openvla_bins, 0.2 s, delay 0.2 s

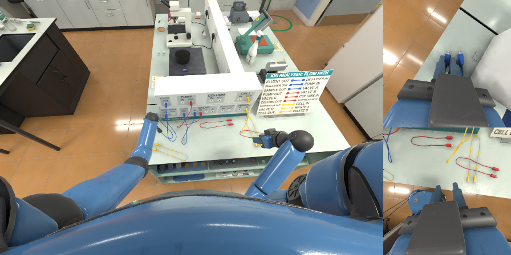R 330 56 710, -18 4 98, 93 -32 18, 28. L -284 -59 1018, -28 -6 96, 89 -40 23, 14. Base. Camera 1670, 0 -50 -87

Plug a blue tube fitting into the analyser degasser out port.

128 128 128 128 128 128 77 128 125 122 128 128 128 0 128 128 128
